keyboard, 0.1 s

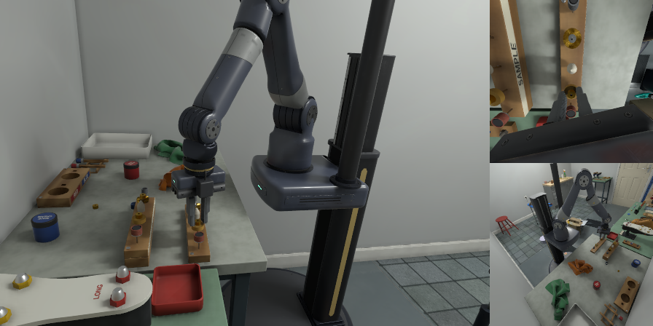R -80 372 613, 0 100 1, 86 -1 51, 21. Base. Camera 1242, 3 35 94, 100 -8 0

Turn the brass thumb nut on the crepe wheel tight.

> f1 e8 x12
